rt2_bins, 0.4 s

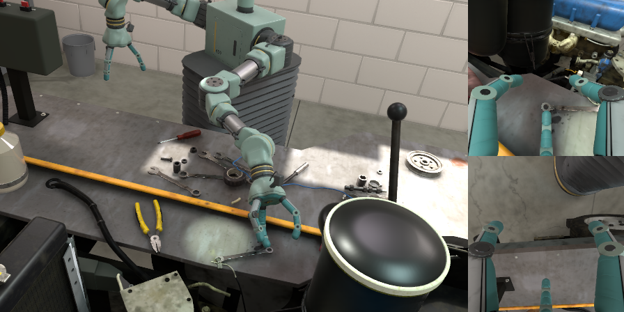R 507 -108 121, 0 0 -100, 0 100 0, 142, tips 0 -82 147, 71 41 147, -71 41 147. L 569 744 40, 43 77 -47, 84 -15 52, 83, tips 0 50 146, 43 -25 147, -42 -23 146. Camera 1146 1161 796, -56 -57 -60, -75 65 9

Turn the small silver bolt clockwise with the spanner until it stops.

0 128 128 128 128 128 128 0 128 128 128 128 128 128 128 128 128 128 128 124 121 131 128 133 128 128 128 128 128 128 128 127 129
